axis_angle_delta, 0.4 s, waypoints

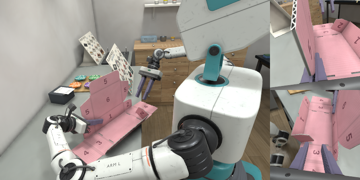R 448 -166 113, 6 65 -76, 100 -10 0, 38. L 559 63 52, -9 -88 -47, -100 10 0, 3. Base. Camera -24 554 625, 51 -72 -48, -83 -56 -4

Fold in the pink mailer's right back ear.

right position: 8.9 -3.1 -0.4; rotation: 1.00 -0.08 0.01 5.1
left position: 0.0 0.0 0.0; rotation: -0.47 -0.88 0.08 0.4; gripper: 0.0
base: 0.0 0.0 0.0
